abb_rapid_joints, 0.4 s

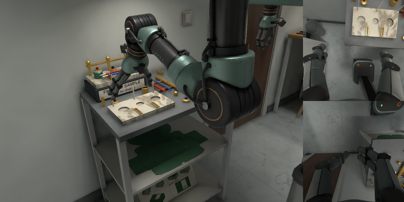R joints 5 50 87 50 -93 -92, 434 -522 204, 1 0 -100, 0 100 0, 18, tips 0 -19 143, 12 16 145, -12 16 145. L joints -12 1 125 1 -87 91, 432 238 205, 42 0 -91, 0 -100 0, 126, tips 0 75 145, 12 -74 147, -12 -74 147. Torso joints 945. Base. Camera -230 570 534, 75 -47 -46, -55 -83 -6
T_ROB_R: MoveAbsJ [4.8,50.3,86.9,50.2,-92.5,-92.4], vmax, fine, tool0;
T_ROB_R: g_MoveTo 17.6;
T_ROB_R: Set_thumb [0.0,-18.5,143.4];
T_ROB_R: Set_index [11.5,16.1,145.1];
T_ROB_R: Set_middle [-11.5,16.1,145.1];
T_ROB_L: MoveAbsJ [-12.5,0.9,124.9,0.9,-87.4,90.6], vmax, fine, tool0;
T_ROB_L: g_MoveTo 126.1;
T_ROB_L: Set_thumb [0.0,75.2,145.4];
T_ROB_L: Set_index [11.5,-74.1,146.5];
T_ROB_L: Set_middle [-11.5,-74.1,146.5];
Set_torso [945.0];
Set_base [0.0,0.0,0.0];

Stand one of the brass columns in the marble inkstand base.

T_ROB_R: MoveAbsJ [4.6,50.5,87.1,50.4,-92.4,-92.2], vmax, fine, tool0;
T_ROB_R: g_MoveTo 26.5;
T_ROB_R: Set_thumb [0.0,-22.5,145.7];
T_ROB_R: Set_index [11.5,21.5,147.1];
T_ROB_R: Set_middle [-11.5,21.5,147.1];
T_ROB_L: MoveAbsJ [-12.5,0.9,125.0,0.9,-87.5,90.5], vmax, fine, tool0;
